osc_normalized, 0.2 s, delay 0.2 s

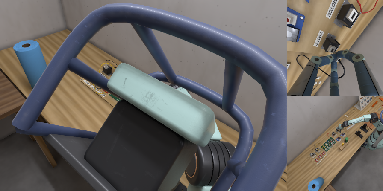R 528 401 962, 48 1 -88, 88 -2 48, 5, tips 0 -3 143, 14 5 145, -14 4 144. Base. Camera -99 135 1679, 56 47 -69, 67 -74 4

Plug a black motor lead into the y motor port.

[0.000, 0.000, 0.000, 0.000, 0.000, 0.000, 1.00, 0.000, 0.000, 0.000, 0.000, 0.000, -0.006, 0.000, 0.000, 0.000, 0.000, 0.000, 0.000]
